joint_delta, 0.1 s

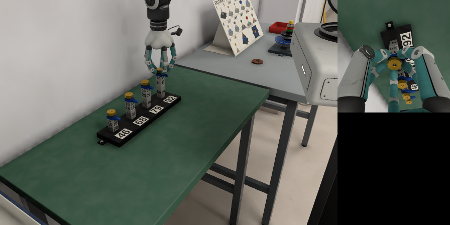R joints 27 50 91 -1 40 -115, 571 -279 138, 0 0 -100, 1 100 0, 34, tips 0 -25 146, 23 -8 147, 15 20 147, -15 20 147, -24 -8 146. Torso joints 870. Base. Camera 295 741 599, 20 -83 -53, -97 -22 -2

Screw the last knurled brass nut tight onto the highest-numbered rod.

R500499500500500500494t500504500i496501500m497497500r502497500l503502500 B500500500
